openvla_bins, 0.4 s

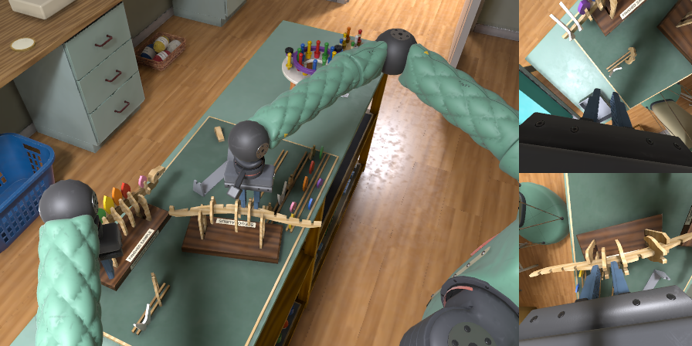R -23 72 1133, 0 67 74, -99 -11 10, 21. L -306 195 899, 0 68 73, 97 -19 17, 20. Camera 1069, 0 -68 -73

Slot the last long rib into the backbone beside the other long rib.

139 103 113 128 128 128 0 140 134 161 128 126 128 47
